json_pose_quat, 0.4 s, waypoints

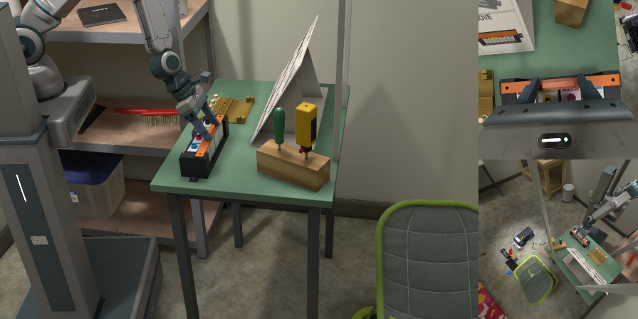R -40 -516 87, -9 -49 -87, -98 19 0, 72. Base. Camera -1382 -698 856, 84 7 -54, 4 -100 -6
{"arm": {"position": [-0.040, -0.516, 0.087], "rotation": [0.199, 0.615, -0.745, 0.164], "gripper": 0.072}, "base": [0.000, 0.000, 0.000]}

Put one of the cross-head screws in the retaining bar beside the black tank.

{"arm": {"position": [-0.028, -0.517, 0.120], "rotation": [0.199, 0.615, -0.745, 0.163]}}
